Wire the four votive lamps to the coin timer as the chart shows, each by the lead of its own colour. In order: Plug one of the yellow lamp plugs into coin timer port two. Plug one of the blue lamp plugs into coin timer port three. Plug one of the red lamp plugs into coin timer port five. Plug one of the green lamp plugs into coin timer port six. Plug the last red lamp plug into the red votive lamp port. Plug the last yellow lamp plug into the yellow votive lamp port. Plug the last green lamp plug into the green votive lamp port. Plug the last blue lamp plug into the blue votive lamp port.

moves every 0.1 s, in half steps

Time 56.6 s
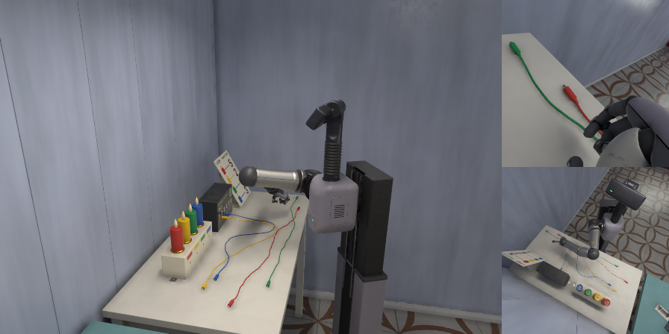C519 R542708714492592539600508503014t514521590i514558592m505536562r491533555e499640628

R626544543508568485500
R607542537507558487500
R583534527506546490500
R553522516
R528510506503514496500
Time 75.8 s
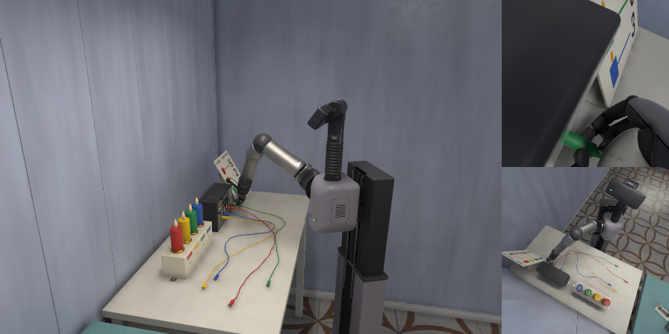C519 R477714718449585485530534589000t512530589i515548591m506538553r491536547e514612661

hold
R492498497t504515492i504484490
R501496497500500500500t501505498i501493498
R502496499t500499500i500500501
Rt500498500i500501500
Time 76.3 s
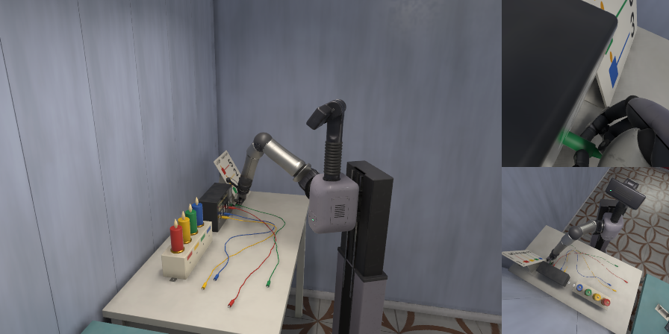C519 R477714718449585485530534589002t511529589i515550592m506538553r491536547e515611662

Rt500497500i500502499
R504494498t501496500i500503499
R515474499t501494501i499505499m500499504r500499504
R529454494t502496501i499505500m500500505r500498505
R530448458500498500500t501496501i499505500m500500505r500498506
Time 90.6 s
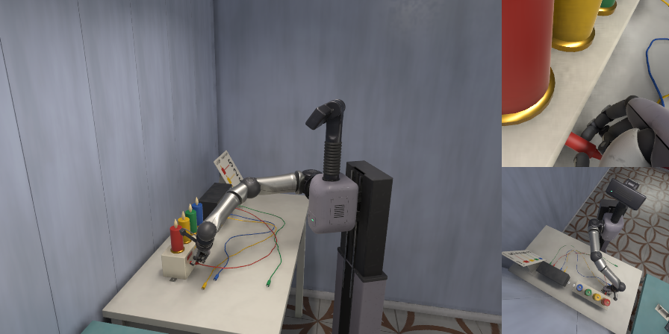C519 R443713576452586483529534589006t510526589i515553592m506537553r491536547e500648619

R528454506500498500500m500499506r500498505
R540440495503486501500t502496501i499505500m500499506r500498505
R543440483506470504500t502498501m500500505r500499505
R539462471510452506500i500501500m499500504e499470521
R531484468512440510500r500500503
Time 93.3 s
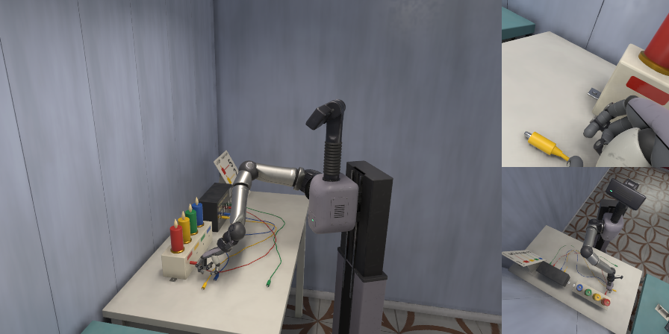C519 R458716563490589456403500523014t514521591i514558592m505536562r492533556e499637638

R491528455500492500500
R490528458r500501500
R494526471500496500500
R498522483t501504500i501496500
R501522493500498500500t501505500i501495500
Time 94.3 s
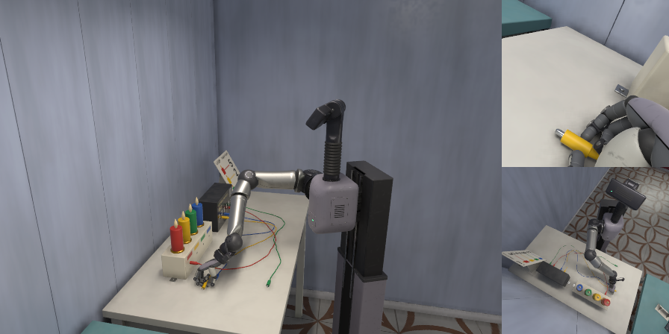C519 R456725555492589455402500519005t515526591i515550592m505536562r492534556e498644631

Rt500503500i501495500
Rt500502498i501496498r500500499
Rt501511494i502489493m500500498r500500497
Rt502519488i503483486m501500497
R503486501500504500500t502516491i503486490
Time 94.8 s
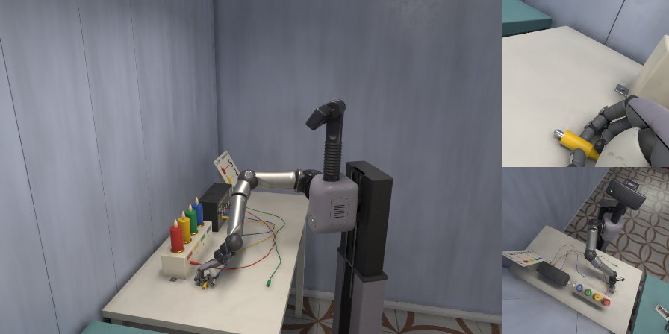C519 R456725555492589455402500519001t515528589i516547591m505536560r492534554e498644631

R506460499499508498500t501512495i501489494m500500497r500500498
R511438503496518497500t501507498i501493498m500500497r500500498
R514428511494528496500t501506498i501494498r500500498
R517434525493542495500m500500497r500500498
R520448539491554491500r500500498
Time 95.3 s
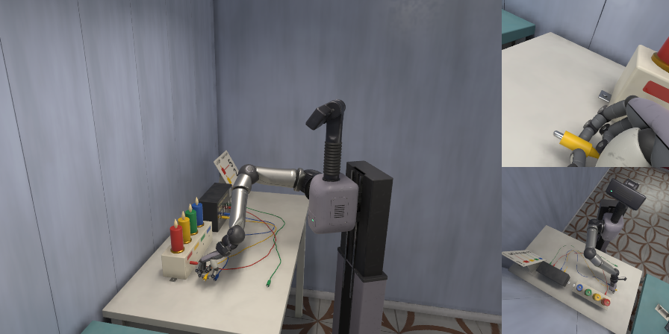C519 R457715557487588454405503532002t515528590i517548592m505536556r492534551e499638632

R522466552490564489500m500500498r500500498
R525478557488568490500m500501498r500501498e500496518
R523488558488570490500r500501498
R523494558488570490500
R523498558487570488500m500501499r500501498
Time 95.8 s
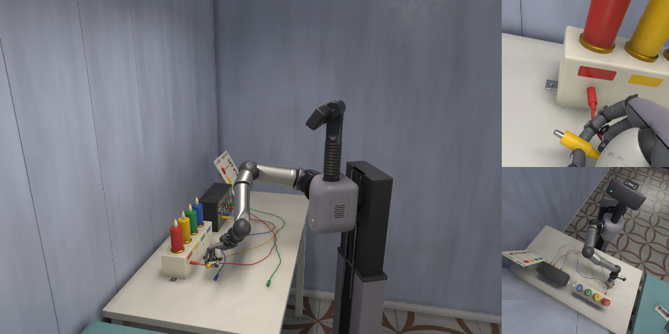C519 R461710568473586456430513570002t515528590i516548592m505537553r492535548e499636636

R525500557487570488500
R523500558487572488500
R523498558487572488500
R523498558487572488500
R523498558487570488500
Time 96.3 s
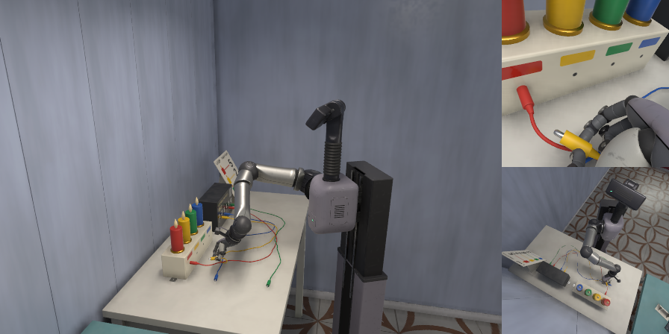C519 R465710580460585465472525593003t515528590i516548592m505538553r491536547e499637639

R515502555488570490500
R503506550488566490500
R490514541491560491500
R474520529492550493500
R472520516495536494500
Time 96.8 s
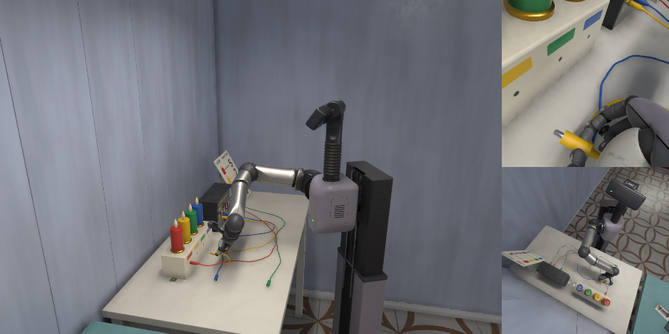C519 R465712590453585478516533593003t515528590i516548592m505538553r491536547e498640642

R480514508
Rt502506498
hold
hold
hold
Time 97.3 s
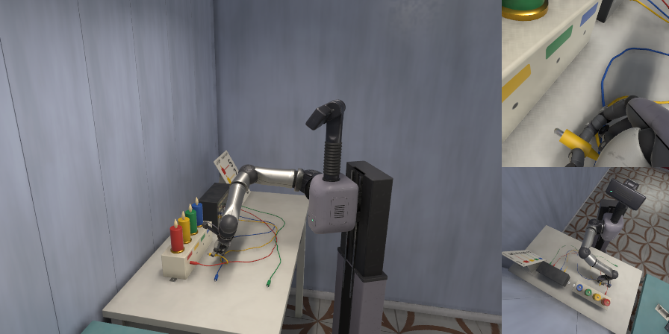C519 R462714591452586481525534591003t516527590i516548592m505538553r491536547e498642642

R484500504499498503500
R465500507
R450500512500498504500
R450500512
R460500509502498504500
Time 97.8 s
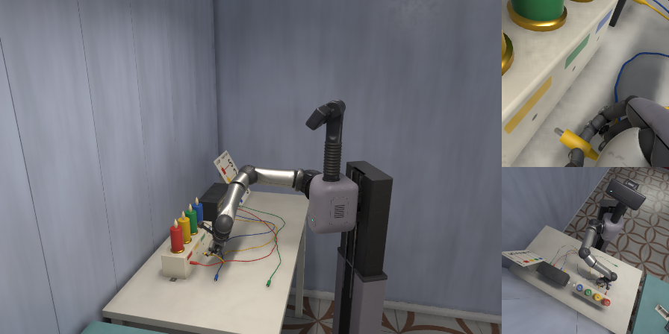C519 R455714593451585481524534591003t516527590i516548592m505538553r491536547e498642642

R471498506
R481498503
R486498503
R486498503
R487498502
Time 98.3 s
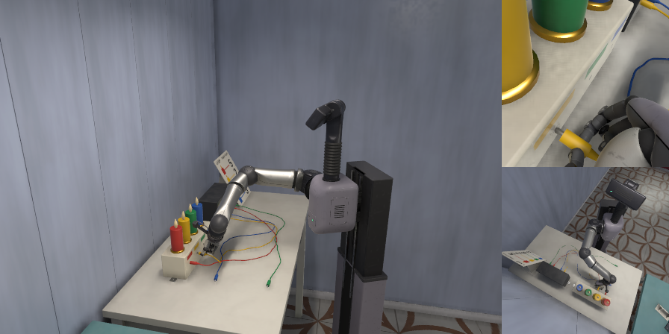C519 R451714594451585481523534591003t516527590i516548592m505538553r491536547e498643641

R490498503
Rt501508496i501492495
Rt501510496i501491495
Rt501511495i501490494
Rt502513494i502488493
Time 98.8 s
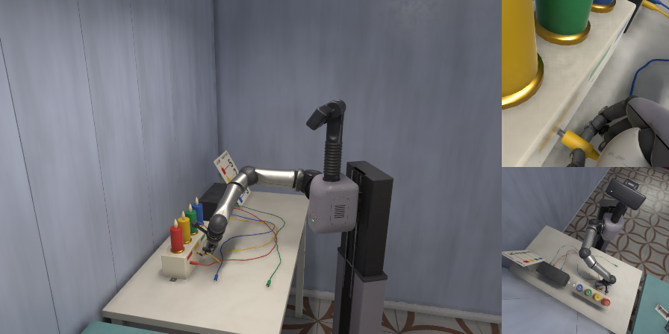C519 R450714594450585481523534591002t515528590i516547591m505538553r491536547e498643641

Rt502514493i502487492
R496498500t504520489i504482487
R494498501500502500500t504521488i505481486
R492498502500504500500
R489498501499506498500i505480486
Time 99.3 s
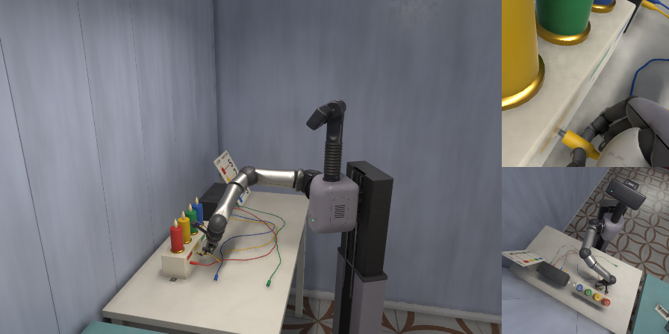C519 R449714594450585481524534591001t515529590i516547591m505538553r491536547e498643641

R486498503499506498500
R485498501499508498500
R483498502
R483498502499506498500
R481498503
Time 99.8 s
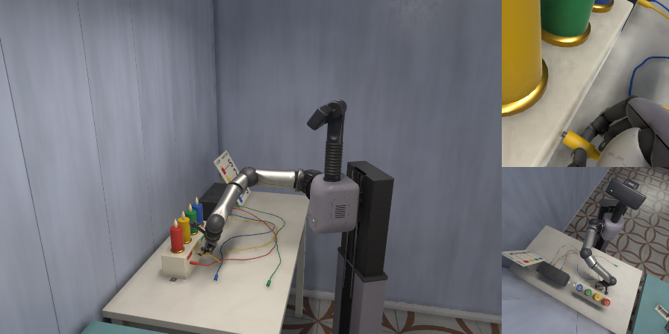C519 R449714594451585483528534590001t514529590i515547591m505538553r491536547e498644639

R479498504
R477498503
R475498504t504521487i505480485
R479498502
R479498502
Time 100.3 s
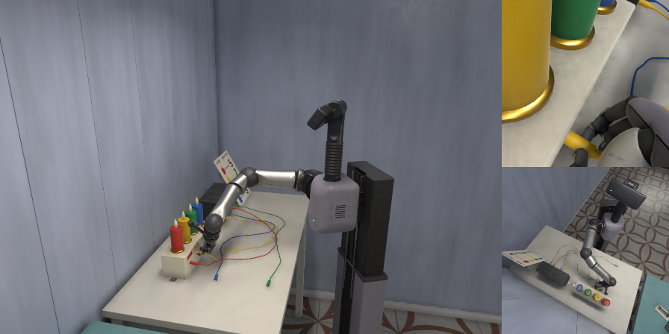C519 R447714594451586483529534590001t513529589i515548592m505538553r491536547e498644639

hold
hold
R480500501
hold
hold
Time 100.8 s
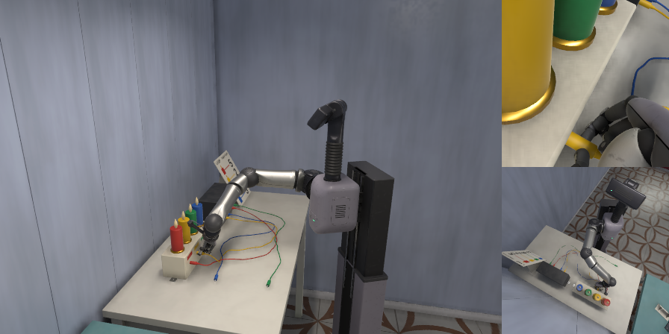C519 R447714594451586483529534590001t512530589i515548592m505538553r491536547e498644638

R493498499t504515491i504483489
R502496499t501505498i501493497
R504496498t500499500i500500501
Rt500498500i500501500
R502496499t500497500i500502499
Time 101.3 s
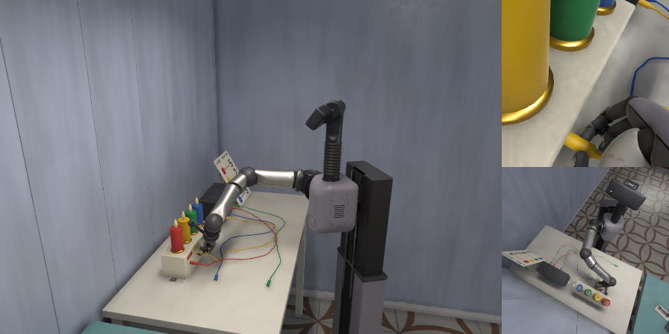C519 R447714594451585483529534589004t512528589i515550593m505538553r491536547e498644639

R504492500t500496501i500503499
R515474503t501494501i499506499m500499504r500499504e501490515
R531454504500496500500t502496501i499506500m500499506e503480528
R552442491503488501500t502496501i499506500m500498506r500499504e506464524
R570442475506476504500i500503500m500500505r500499505e507460519
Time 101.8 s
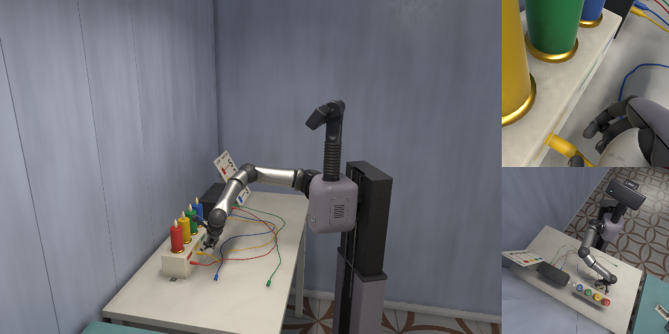C519 R452707594451585482525534591013t513522591i514558592m505536559r492535551e498641643

R585460459510460506500m500500504
R594482452511446508500r500499504
R598500450514436509500m500500502
R601508451514430509500
R601512451514428509500
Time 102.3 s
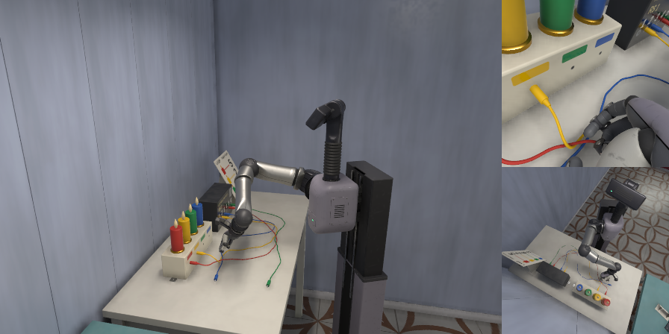C519 R471704585456585470487526595014t514520591i514558592m505537562r492533555e499635642

R601514452514428511500
R602516454514430511500
R603520456516430510500
R604522458516430510500e500500455
R606526461515428508500e503500449
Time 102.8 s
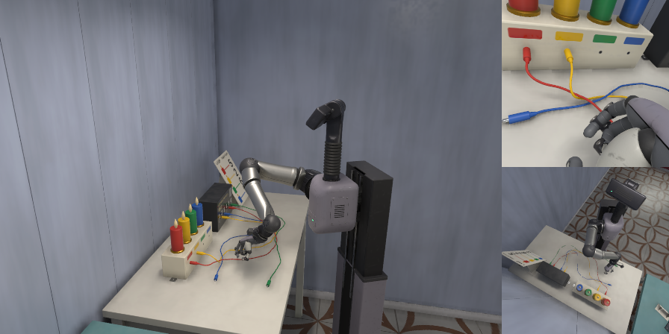C519 R491708575467586460441514579014t514520591i514558592m505537562r492533555e500632635

R607528463514428509500e505504444
R606530466514430509500e507504436
R604528467514432509500e511506429
R600528467514436509500e511508429
R585522472511444508500
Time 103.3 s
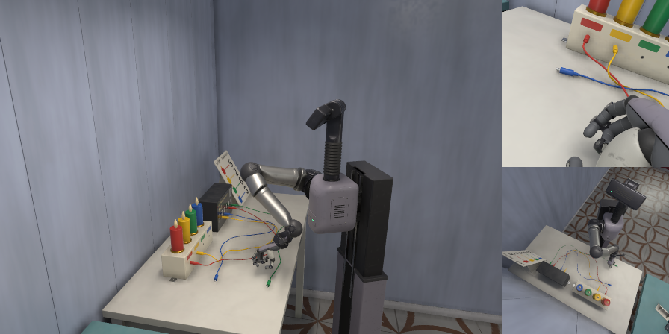C519 R511714569480588456412504548014t514520591i514558592m505537562r492533555e501633622

R565518478508456507500
R541510488506472504500
R521506494
hold
hold
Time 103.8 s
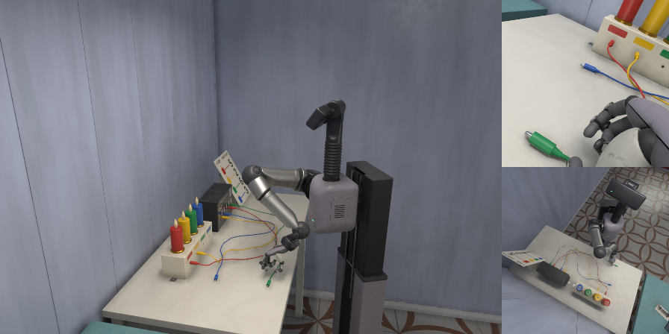C519 R519716566487589457404500529014t514520591i514558592m505537562r492533555e503634616

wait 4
R499500498
hold
hold
R500500500
hold
hold
R495508482
R490518467
R488528459500498500500
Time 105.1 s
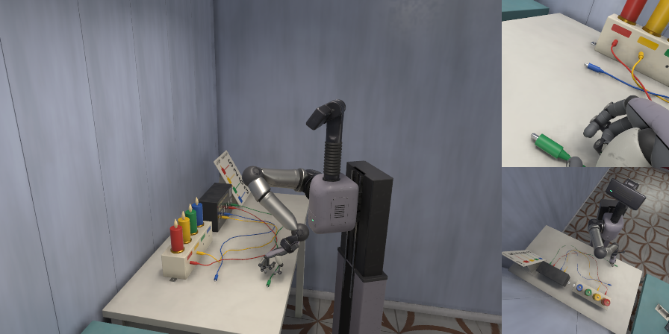C519 R518718563487589457404500529014t514520591i514558592m505537562r492533555e503635615

R490530463
R493526474
R496524484t501505500i500496500
R498522492i500495500
R498522496
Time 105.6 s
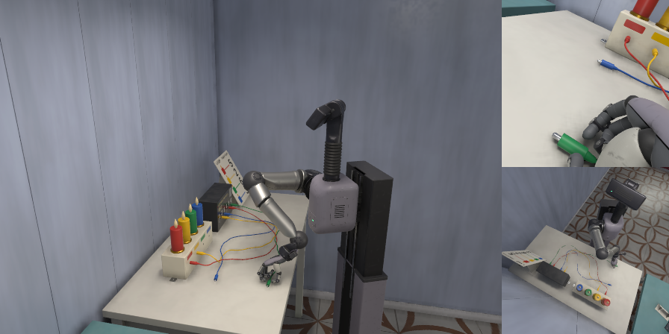C519 R517723559487589457404500528009t514524591i514555592m505537562r492533555e504639611

Ri500495500
R502508499t500501500i501495500
Rt500501500i501495500
Rt500502500i501495500
Rt500503500i501495500
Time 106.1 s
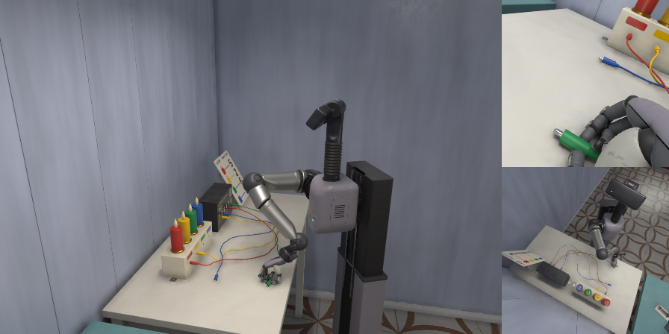C519 R517725559487589457404500528004t515526591i516549592m505537562r492533555e504640610

Rt500503498i500496497
Rt501511494i502489493m500500498r500501498
Rt502519488i504483486m500500497r500500497
Rt502516492i503486491
R500496500498502501500t501512495i502489494m500500497r500500498
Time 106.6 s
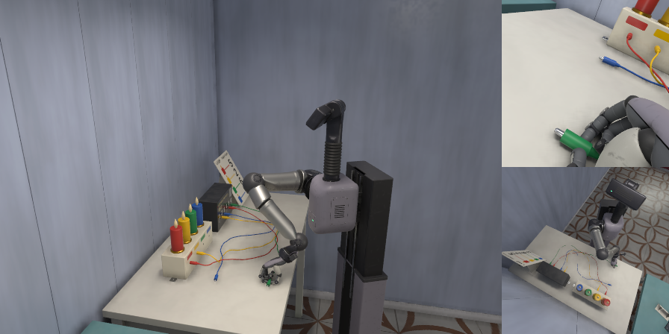C519 R517725559487589457404500528001t515528589i516547590m505537560r492534553e504640610

R503472501497506499500t500507497i501493497m500500497r500500498
R504446503496514497500t501507497i501493497r500500498
R492430515495526496500m500500497r500500498
R478430532493536495500t501507497i501493497r500500498
R454442555490550494500m500500498r500501498
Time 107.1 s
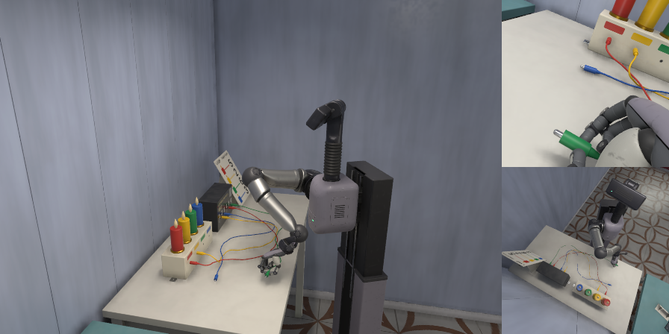C519 R515715562483588456409503542002t515527590i515548591m505537555r492534550e503635614

R435458574486562491500t501506498i501494497m500500498r500501498
R421474588486570489500r500501498
R416486595485574488500
R414494596486576489500m500501499r500501499e487510610
R412498597486576489500m500501499r500501499
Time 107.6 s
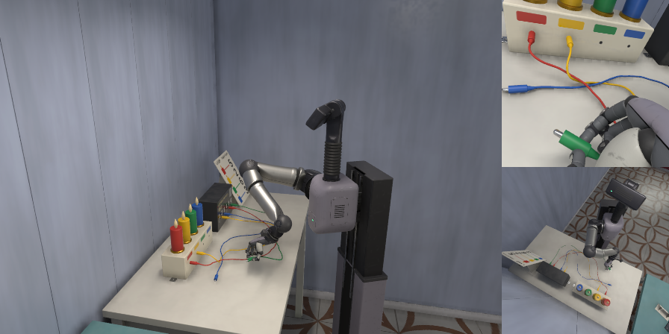C519 R499710579468586459440516579003t515527590i515548592m505537553r492535547e499633634

R412500597486576489500
R412500595486576489500
R413500594486576489500
R412500592486574489500
R412502588486572489500
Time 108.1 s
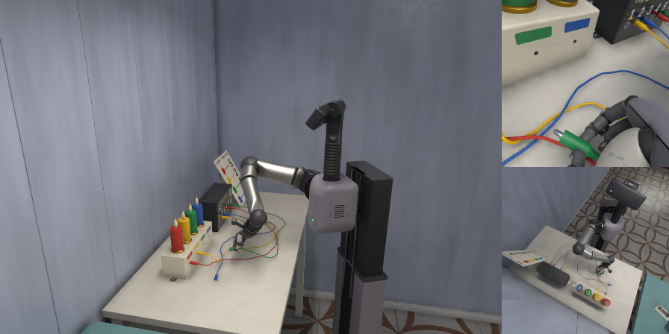C519 R480710599456585470489528595003t515527590i515548592m505538553r492536547e501636653

R412508579486570489500
R423516560488560490500
R434522538492548493500t501507497
R458518519495528496500t501509496i502492495
R479510506497514499500t501510495i502491494
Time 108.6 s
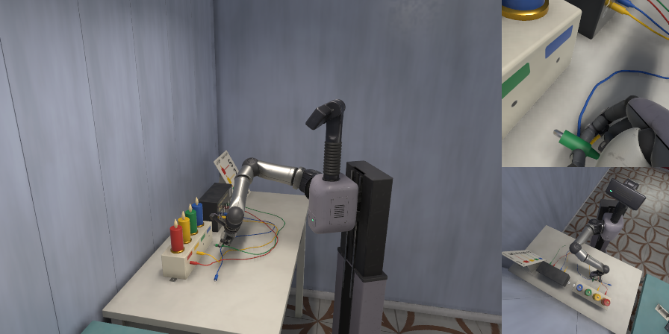C519 R466714609452586480524534591003t515527590i516548591m505538553r492536547e502639660

Rt501509496i501492495
Rt501506498i500494498
hold
hold
Ri501494496
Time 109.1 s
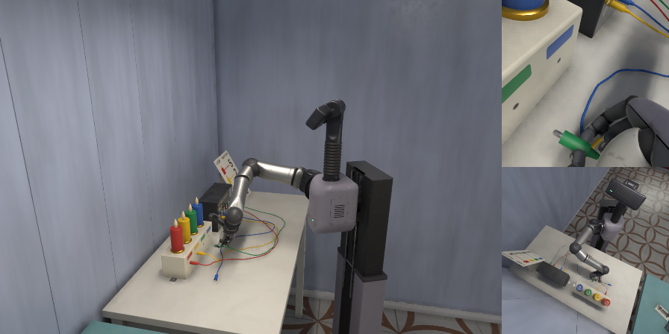C519 R466714610452586480525535591003t515527590i515548592m505538553r492536547e502640660

hold
R503498496
hold
hold
R483498502501502502500
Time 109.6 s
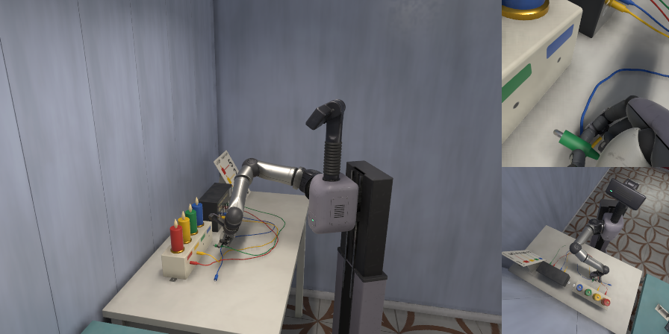C519 R466714609452585480525535591003t515527590i515548591m505538553r492536547e502640659

R465498507
R452498511502504504500
R451498509502504504500
R462498508
R471498506
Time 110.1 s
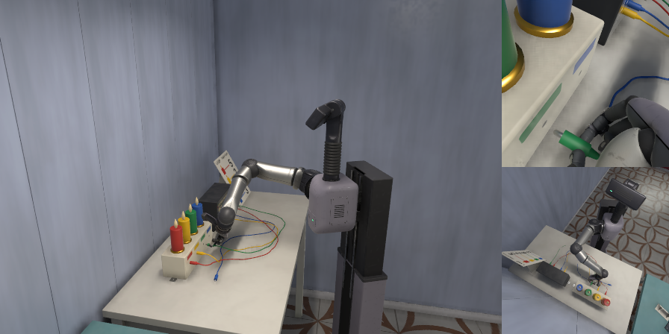C519 R457714611450585482526534590003t515527590i515548591m505538553r492536547e501640658

R481498503e499510503
R486498503e499510503
R487498502e499504498
R488500504e500504500
R489498501e500502500
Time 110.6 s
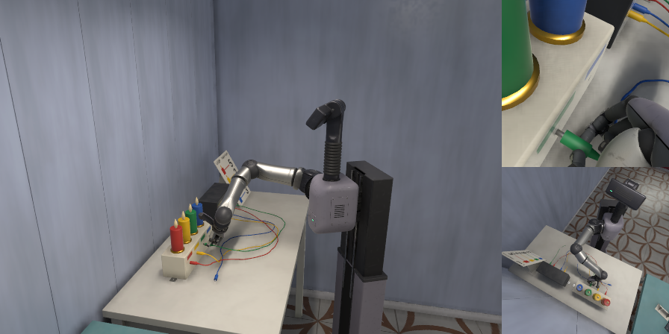C519 R454714612450585482526534590003t514527590i515548591m505538553r492536547e501641658

Rt502508496i502492496e500502500
Rt502510495i502491495
Rt503511495i502490495
Rt503512494i502488493
Rt503513494i502487493
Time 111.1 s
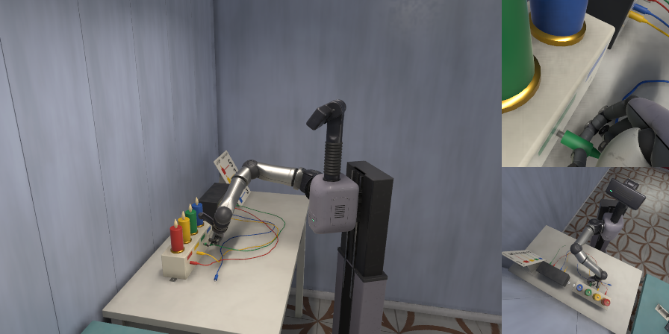C519 R454714612450585482526534590002t514528589i516548591m505538553r492536547e501641658

Rt503519489i503482487
R493500499500502500500t504520488i505481487
R490500498t504521487i505480486
R488500499500504500500
R487498500499504498500
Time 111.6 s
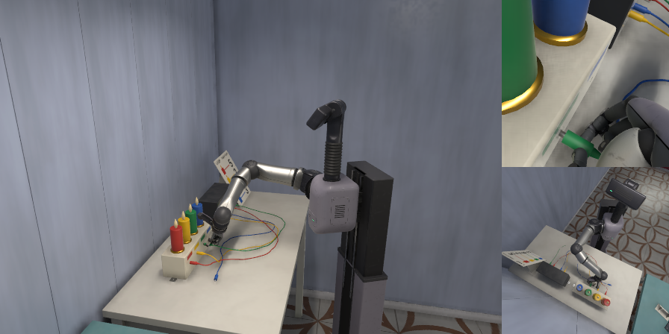C519 R454714612450585483527534590001t514529589i515548591m505538553r492536547e501642658

R486498498499506498500
R484498499
R482500500500504500500
R480500501
R478498500500502500500
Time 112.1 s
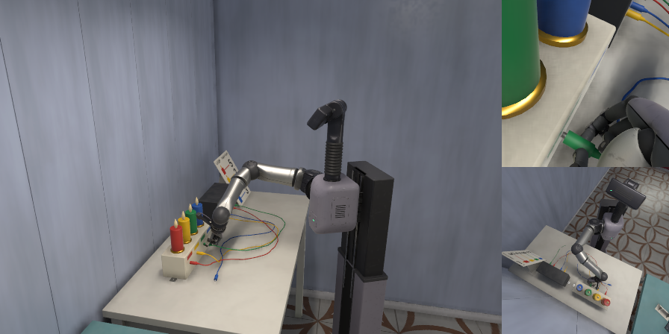C519 R453714612450585484530534589001t513529589i515548591m505538553r492536547e501642656

R476498501
R477500498
R479498499
R477498498
hold
